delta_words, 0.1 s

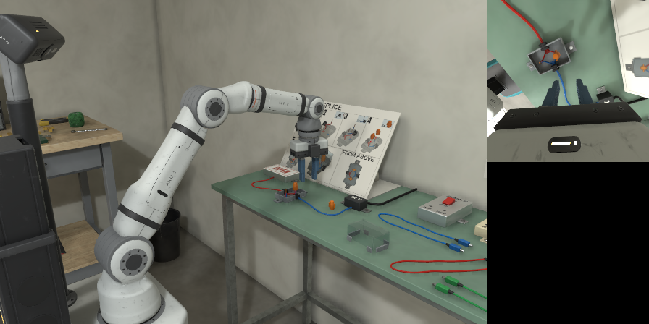R 194 452 1239, 0 100 0, 95 0 31, 33. Base. Camera 534, -1 31 95, 100 3 0

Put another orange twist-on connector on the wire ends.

R right 27 down 1 near 31 ccw 21 B500500500
